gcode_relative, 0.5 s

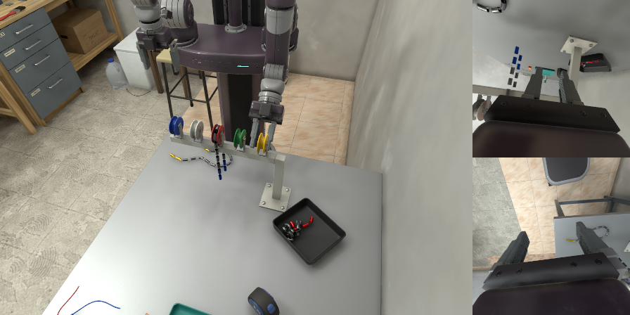R 294 -173 234, 0 0 -100, 0 100 0, 94. L 495 189 123, 78 -7 -62, 9 100 -1, 34. Camera 1099 275 742, -65 -17 -74, -21 98 -4

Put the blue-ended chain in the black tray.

T1 G91 G1 X-0.2 Y-0.8 Z-0.1
T2 G91 G1 X5.9 Y-82.9 Z42.5 A0.4 B-1.2 C-0.8 S34.5
